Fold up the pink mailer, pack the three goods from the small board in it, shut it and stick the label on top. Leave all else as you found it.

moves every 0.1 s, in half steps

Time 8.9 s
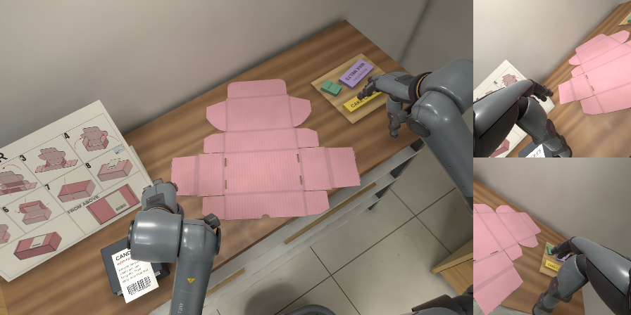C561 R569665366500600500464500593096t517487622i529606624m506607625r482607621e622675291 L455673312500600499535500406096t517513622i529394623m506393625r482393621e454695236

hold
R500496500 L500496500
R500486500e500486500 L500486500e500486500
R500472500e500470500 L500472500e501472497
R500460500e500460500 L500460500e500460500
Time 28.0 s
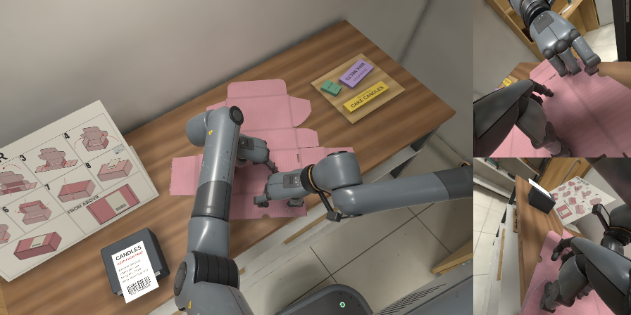C561 R511709328490599502401490511028t517516607i527577609m506544575r487540567e627648319 L496712355500600500400500495071t517514621i529395624m506456575r487460567e476645273

R496520505
hold
R500502504
R506482506t499499501 Lt500496500
R515462505
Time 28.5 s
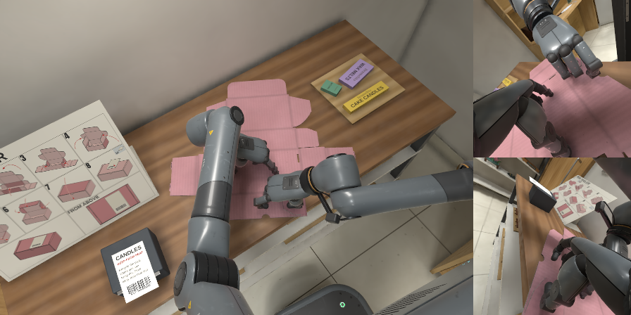C561 R511709328490599502401489512028t517516608i527577609m506544575r487540567e627648318 L496712355499600500400499495069t517512622i529395624m506456575r487460567e476645273

R528452506
R539450506
R557454506t501500500
R567462511e566446510
R563480542498496497500t501501499e551432527
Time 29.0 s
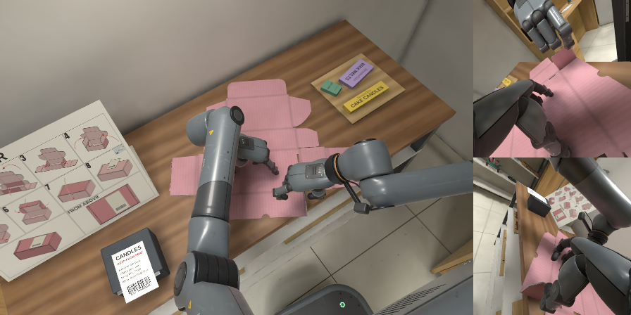C561 R524696329489599502401489512029t517515608i527577609m506544575r487540567e641638320 L496712355499600500400499495070t517512621i529395624m506456575r487460567e476645273

R556494578497492492500
R552500595498490489500
R550502596499490491500 Lt501496501
R544506598498492494500
R532512601
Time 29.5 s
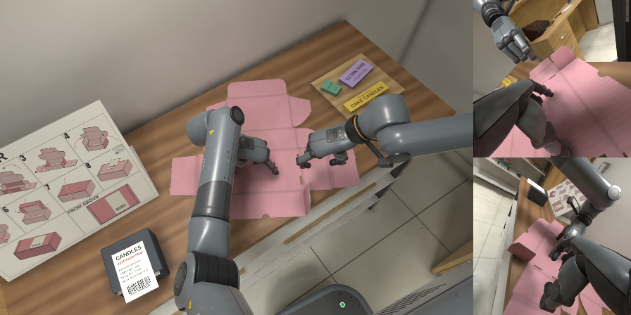C561 R539695351496600501400496504028t518516607i527577609m506544575r487540567e646618331 L496712355499600500400499495069t517512621i529396624m506456575r487460567e476645273

R511524602498504501500
R497534602499510506500
R489538600499512510500
R487536594501510509500
R490524559500506504500
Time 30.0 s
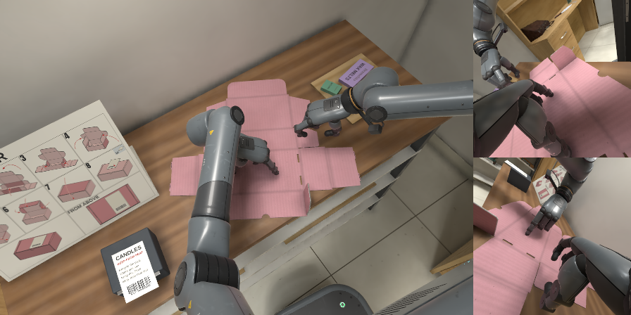C561 R539703377490600501401490511028t518516607i527577609m506544575r487540567e637619337 L496712355499600500400499495069t517512621i529396624m506456575r487460567e476645273

R495510522
L496532498
hold
hold
hold
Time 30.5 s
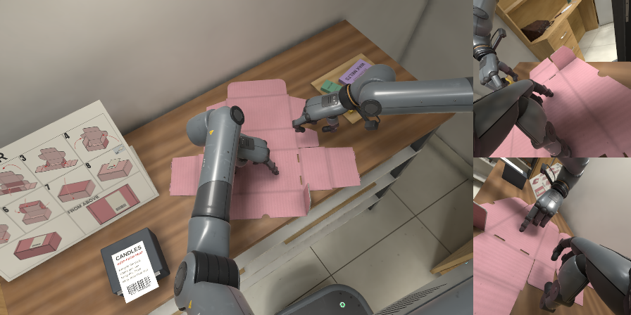C561 R538704380490599501401490512028t518516607i527577609m506544575r487540567e635619338 L496712355499600500400499495069t517512621i529396624m506456575r487460567e476645273

R497506507
R497508509
R497508509
Lt500496501
hold
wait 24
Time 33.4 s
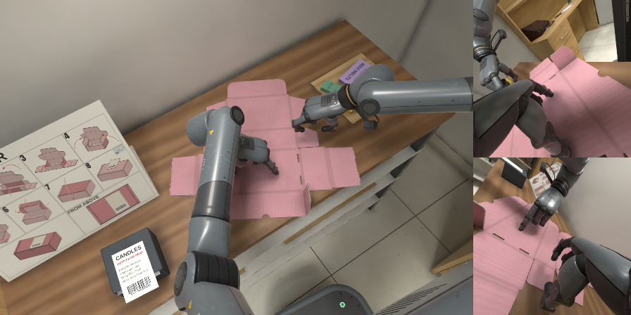C561 R538704380490599501401490512028t518516607i527577609m506544575r487540567e635620338 L496712355499600500400499495069t517512621i529396624m506456575r487460567e476645273

R500524504 L498528497
R502544506 L499522498
R500546504
R498540504
R497534502
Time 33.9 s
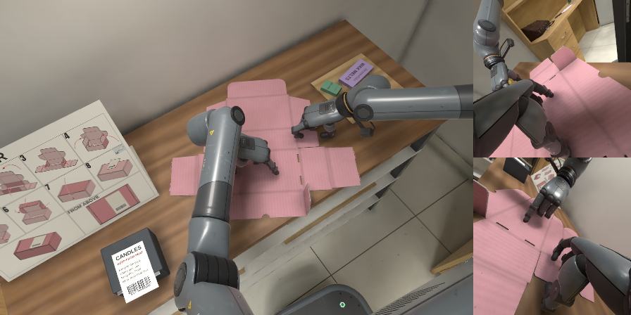C561 R538714381490599501401490511028t518516607i527577609m506544575r487540567e632624337 L497711355499600500400499495067t517511622i529397624m506456575r487460567e476646272

R497528502
R499520503 Lt501498500
hold
Rt499499501 L494524499
R498520501t498498501
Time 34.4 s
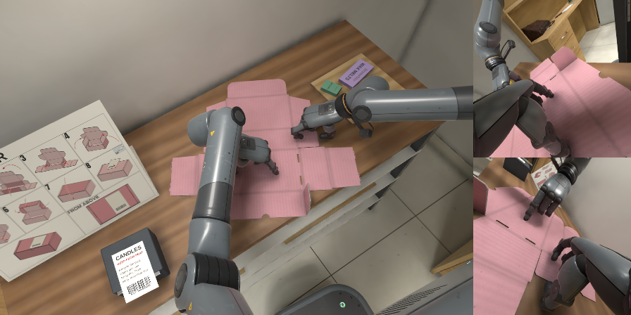C561 R538714381491600502401491512027t518517607i527577609m506544575r487540567e631625337 L497711355499600500400499494065t517509622i529398625m506456575r487460567e477646272

hold
R494518502
R489516502
R484514501t498499501
R482514502
